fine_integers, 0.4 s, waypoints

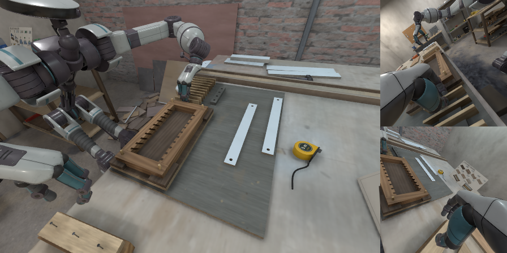R 656 -438 184, 0 0 -100, 86 51 0, 53, tips 21 21 153, 30 94 155, 6 95 155. L 615 194 52, 0 -14 -99, -1 99 -14, 0, tips 22 -47 153, 29 -68 154, 6 -68 154. Base. Camera 1013 -480 525, -38 66 -65, 89 44 -8
65553,-43785,18373,15480,27293,11,5281,2116,2127,15297,3013,9428,15502,552,9468,15458,61505,19370,5242,174,-31298,2264,38,2156,-4728,15257,2912,-6772,15434,629,-6840,15425,0,0,0

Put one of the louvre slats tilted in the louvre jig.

65568,-43763,18392,15481,27293,12,5296,2125,2121,15297,3011,9409,15500,555,9464,15455,61567,19465,8436,169,-31299,2269,0,2370,-6860,14410,2878,-5297,14842,662,-6164,15132,-7,-4,0
